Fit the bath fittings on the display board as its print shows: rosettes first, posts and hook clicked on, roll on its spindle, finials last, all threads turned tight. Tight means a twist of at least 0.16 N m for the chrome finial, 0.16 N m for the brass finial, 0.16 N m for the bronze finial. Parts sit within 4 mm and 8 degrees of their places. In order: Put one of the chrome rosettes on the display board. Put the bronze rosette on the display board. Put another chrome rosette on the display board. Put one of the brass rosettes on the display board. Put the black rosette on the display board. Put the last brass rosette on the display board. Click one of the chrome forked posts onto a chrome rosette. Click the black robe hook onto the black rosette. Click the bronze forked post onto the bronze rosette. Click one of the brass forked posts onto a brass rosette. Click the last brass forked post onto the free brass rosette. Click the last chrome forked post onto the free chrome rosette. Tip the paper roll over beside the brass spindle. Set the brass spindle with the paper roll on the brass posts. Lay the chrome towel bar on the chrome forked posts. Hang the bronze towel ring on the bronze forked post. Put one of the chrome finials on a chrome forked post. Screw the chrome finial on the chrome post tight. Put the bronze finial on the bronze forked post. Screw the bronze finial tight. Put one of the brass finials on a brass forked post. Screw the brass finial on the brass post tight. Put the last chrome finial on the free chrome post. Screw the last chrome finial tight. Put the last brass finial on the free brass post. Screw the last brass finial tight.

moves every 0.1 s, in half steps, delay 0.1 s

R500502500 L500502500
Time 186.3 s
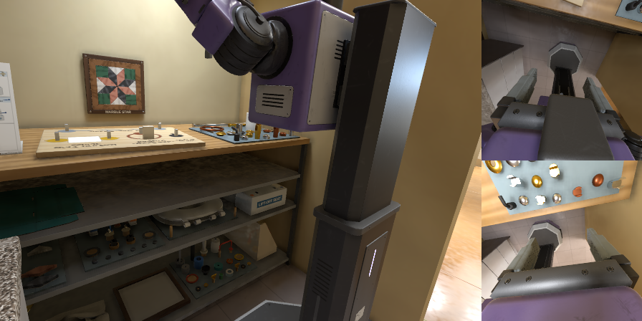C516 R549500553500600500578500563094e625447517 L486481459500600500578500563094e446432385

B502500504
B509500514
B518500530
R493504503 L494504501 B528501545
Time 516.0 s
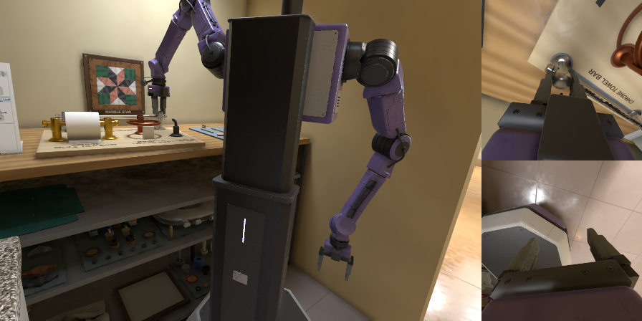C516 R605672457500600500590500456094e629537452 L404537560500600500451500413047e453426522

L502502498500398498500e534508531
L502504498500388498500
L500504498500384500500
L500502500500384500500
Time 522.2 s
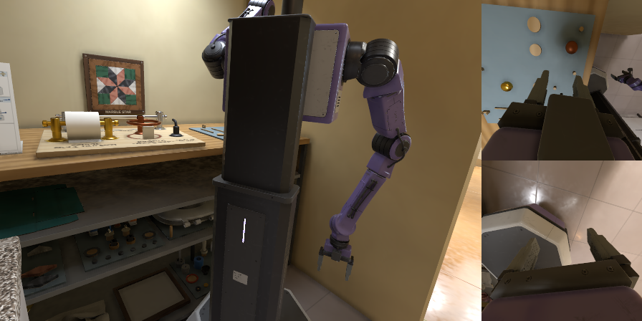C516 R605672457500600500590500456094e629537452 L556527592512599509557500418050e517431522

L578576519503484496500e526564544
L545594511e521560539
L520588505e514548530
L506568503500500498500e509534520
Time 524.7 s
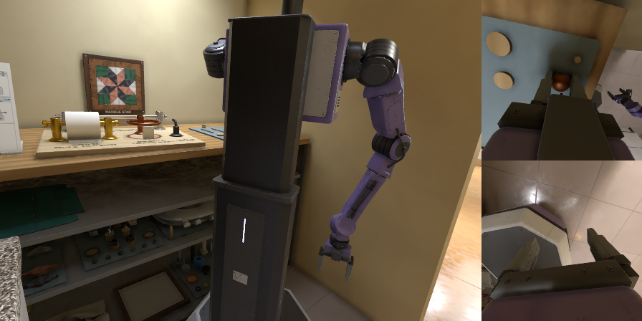C516 R605672457500600500590500456094e629537452 L566557595513599511563500422037e524451534

L500438500
L500438500
L500454500
L500476500500500500500
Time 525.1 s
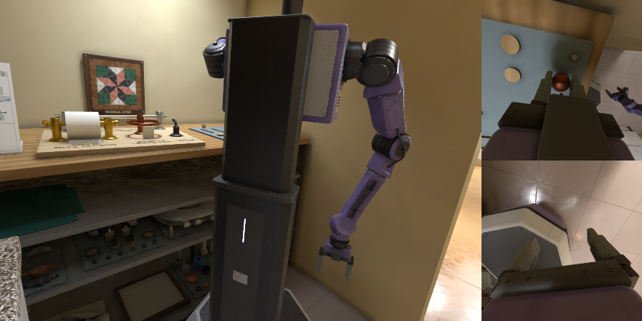C516 R605672457500600500590500456094e629537452 L566548595514598511563500422037e523446532

L500492500
hold
hold
L475498494500482500500
L449496491500462500500
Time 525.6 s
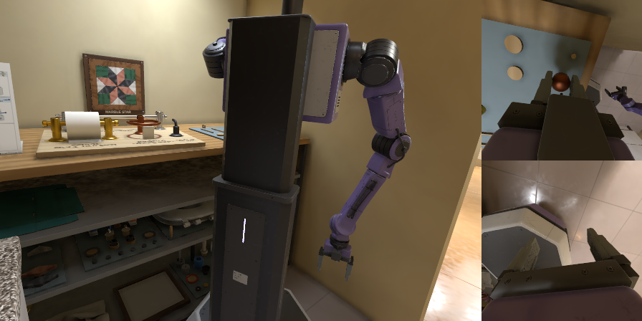C516 R605672457500600500590500456094e629537452 L566546595514598511563500422037e522444531

L417494486500438500500e486454474
L398492479500422500500e487448468
L386490477500414500500e487450464
L382490475500410500500e485452465
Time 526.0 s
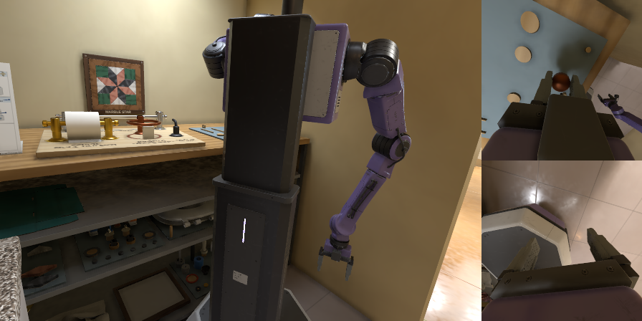C516 R605672457500600500590500456094e629537452 L554545593510598515585500447037e520436526

L380490476500410502500e485458467
L380490474500410502500e482462473
L380490474498410502500
L380490474500408500500e485470476
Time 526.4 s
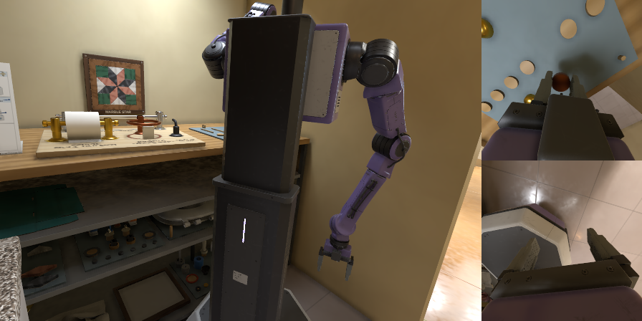C516 R605672457500600500590500456094e629537452 L535543589501598518600500493037e517430521

L381490472500408500500e485474480
L381490471500408500500
L383490471500410500500
L383490469498410500500e488484488
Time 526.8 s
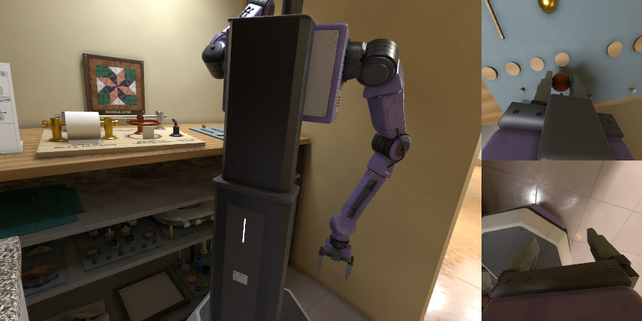C516 R605672457500600500590500456094e629537452 L519542585494598517593500537037e515427519

L385490469498410502500e487486492
L384490465498410502500
L386490465500410502500
L386490463500408502500
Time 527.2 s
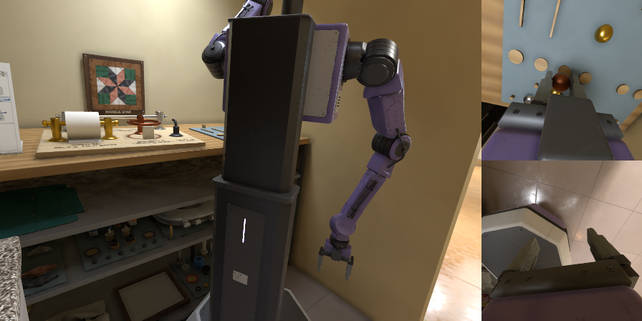C516 R605672457500600500590500456094e629537452 L498540580486599510559500581037e513424517

L388490461500408500500
L391490460500410500500
L391490460500410500500
L391490458500410502500
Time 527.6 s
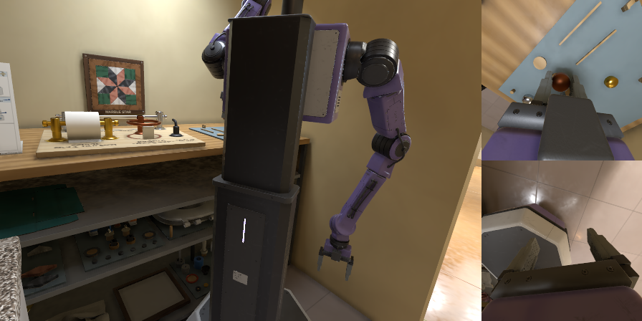C516 R605672457500600500590500456094e629537452 L482538575483599503519500598037e512424518

L393490456500410502500
L395490454500410502500
L398490453500410502500
L398492451500410500500
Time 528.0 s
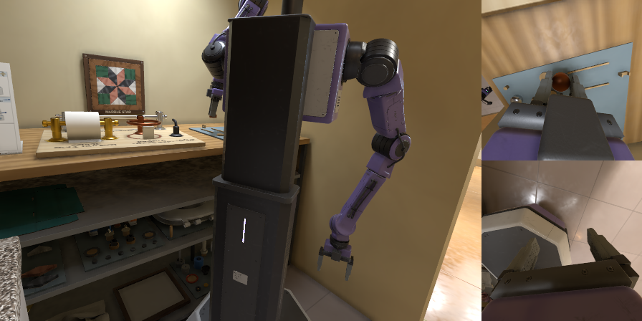C516 R605672457500600500590500456094e629537452 L463536567484599494464500593037e507424522

L398492449500410500500
L399490447500410500500
L401490445498410502500
L403490441498410502500
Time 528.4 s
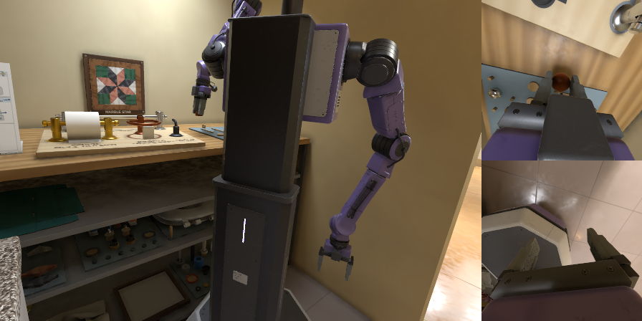C516 R605672457500600500590500456094e629537452 L447534559489599487423500564037e500425526

L408490440498410502500
L408490436500410502500
L411490432500410500500
L411492428500410500500
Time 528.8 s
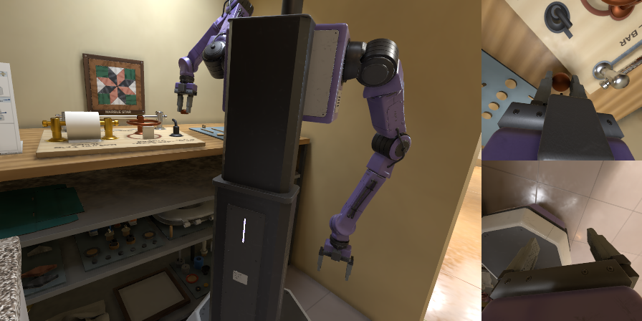C516 R605672457500600500590500456094e629537452 L432532549497598483402500520037e491426530

L414492425500410500500e440518526
L416492425498410502500e440522526
L416492425498410502500e434522521
L418492427498410502500e423516513
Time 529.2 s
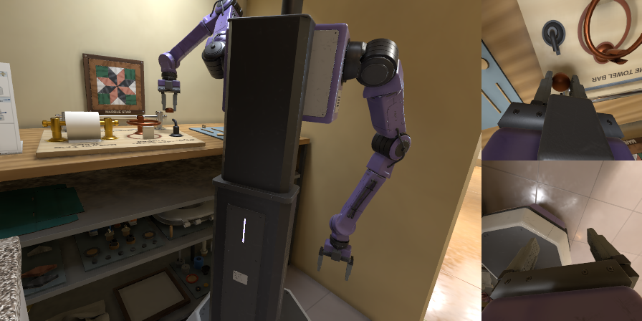C516 R605672457500600500590500456094e629537452 L420531539505598483403501476037e484428533

L418494427500410502500e417514504
L419496430500412500500e415516500
L427502435500418500500
L437506444500428500500
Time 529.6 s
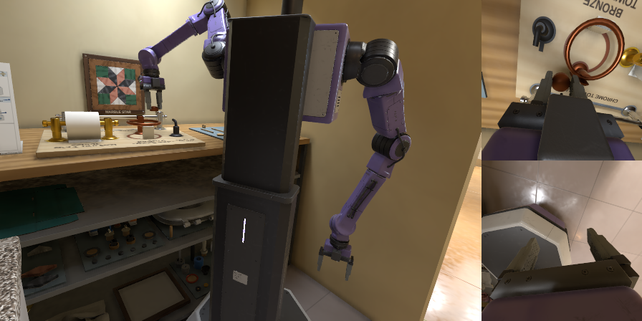C516 R605672457500600500590500456094e629537452 L407529528512598487426500432037e471430535

L453514459500452502500
L470520473500474502500
L486520486
L493516495
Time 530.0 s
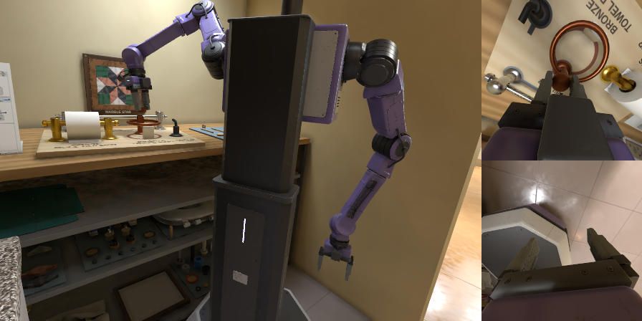C516 R605672457500600500590500456094e629537452 L398531520516598492451500413037e461433534

L498510500
hold
hold
hold
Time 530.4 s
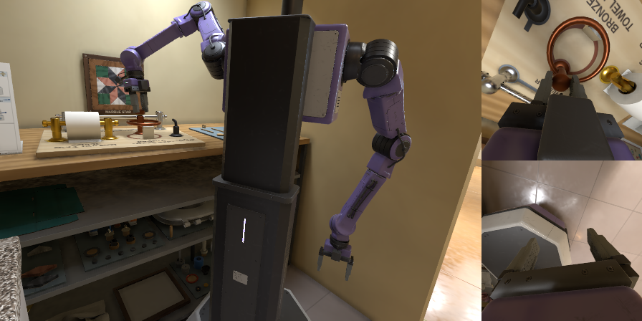C516 R605672457500600500590500456094e629537452 L397533520515598492452500412037e459434534

hold
L502504500
L502508500
L502512500
L500514500
L500516500
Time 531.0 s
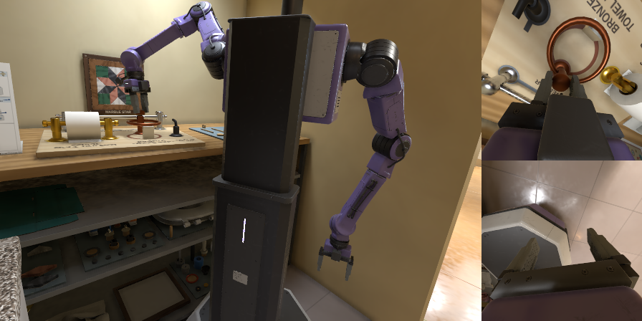C516 R605672457500600500590500456094e629537452 L398534520515598492452500412037e459434534

L500516500
L500516500
L500516500
L502516500
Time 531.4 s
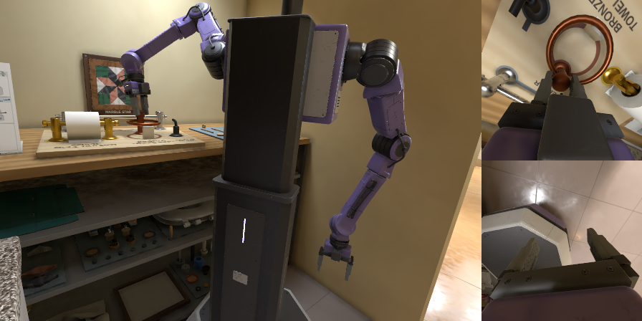C516 R605672457500600500590500456094e629537452 L397536520515598492452500412037e458435534

L500502500
hold
hold
hold
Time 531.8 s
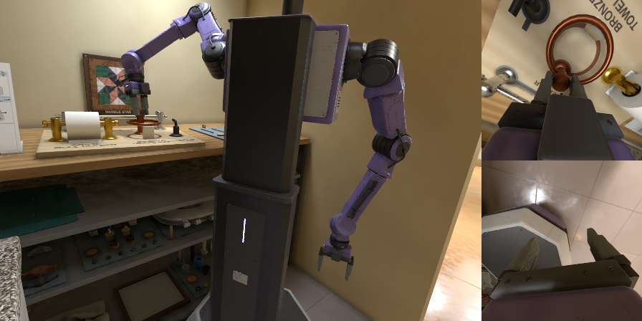C516 R605672457500600500590500456094e629537452 L397536520515599492452500412037e458435534

hold
hold
L500502500500500500510
L502502500500500500505
hold
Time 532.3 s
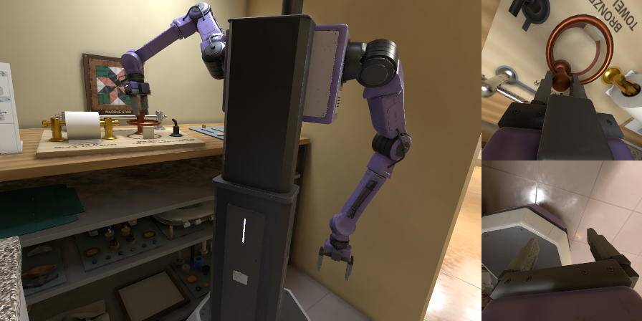C516 R605672457500600500590500456094e629537452 L397536520515598492452500412045e458435534

L500504500502498502500
L498504502505494509500
L493504503506490513500
L493504503508488517500
